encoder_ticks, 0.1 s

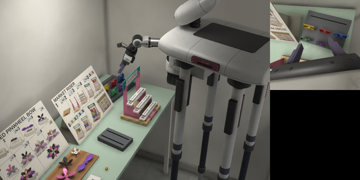R joints 80 92 -87 117 -89 63 4, 736 -98 984, 40 27 -88, 56 -83 0, 77. Torso joints 675. Base. Camera -627 1397 2113, 54 -65 -54, -77 -64 0
2954,3089,1055,3376,1034,2764,2088,77,675,0,0,2048

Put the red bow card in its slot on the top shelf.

2920,3088,994,3375,898,2731,2304,77,675,0,0,2048
